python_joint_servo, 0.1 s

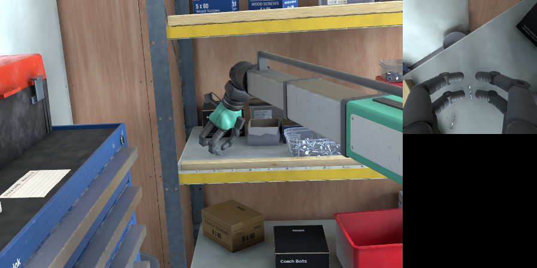R joints 72 219 213 17 -67 52, 430 -937 21, 38 -29 -88, -60 -80 0, 18, tips 18 -17 131, 18 17 131, -18 17 131, -18 -17 131. Torso joints 531. Camera 375 547 478, 6 -96 -27, -100 -4 -7
arm.servo_j([1.252, 0.219, 0.213, 0.301, -1.167, 0.904])
arm.gripper.move(0.018)
arm.move_thumb(0.018, -0.017, 0.131)
arm.move_index(0.018, 0.017, 0.131)
arm.move_middle(-0.018, 0.017, 0.131)
arm.move_ring(-0.018, -0.017, 0.131)
torso.move(0.531)

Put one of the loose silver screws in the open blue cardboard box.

arm.servo_j([1.238, 0.228, 0.222, 0.231, -1.245, 0.941])
arm.move_index(0.018, 0.017, 0.130)
arm.move_middle(-0.018, 0.017, 0.130)
arm.move_ring(-0.018, -0.017, 0.130)
torso.move(0.532)
